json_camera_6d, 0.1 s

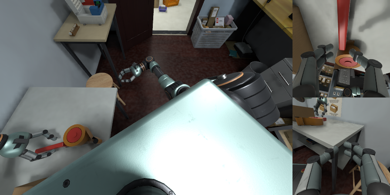R -171 -131 685, -85 52 -10, -53 -82 23, 13, tips 0 -15 145, 12 14 146, -12 15 147. L -447 224 459, 37 44 82, -23 -81 54, 40, tips 0 29 146, 12 -28 147, -12 -28 147. Base. Camera 589, 0 -44 -90
{"right": {"position": [-0.171, -0.131, 0.685], "rotation": [-0.039, -0.247, -0.968, -0.531, -0.816, 0.230], "gripper": 0.013, "thumb": [0.000, -0.015, 0.145], "index": [0.012, 0.014, 0.146], "middle": [-0.012, 0.015, 0.147]}, "left": {"position": [-0.447, 0.224, 0.459], "rotation": [-0.901, 0.384, 0.204, -0.225, -0.813, 0.537], "gripper": 0.040, "thumb": [0.000, 0.029, 0.146], "index": [0.012, -0.028, 0.147], "middle": [-0.012, -0.028, 0.147]}, "base": [0.000, 0.000, 0.000]}

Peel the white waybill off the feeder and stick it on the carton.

{"right": {"position": [-0.170, -0.134, 0.680], "rotation": [-0.039, -0.248, -0.968, -0.530, -0.816, 0.230], "gripper": 0.013, "thumb": [0.000, -0.016, 0.145], "index": [0.012, 0.014, 0.147], "middle": [-0.012, 0.015, 0.147]}, "left": {"position": [-0.447, 0.221, 0.453], "rotation": [-0.901, 0.384, 0.204, -0.226, -0.814, 0.535], "gripper": 0.040, "thumb": [0.000, 0.028, 0.146], "index": [0.012, -0.027, 0.147], "middle": [-0.012, -0.028, 0.147]}, "base": [0.000, 0.000, 0.000]}
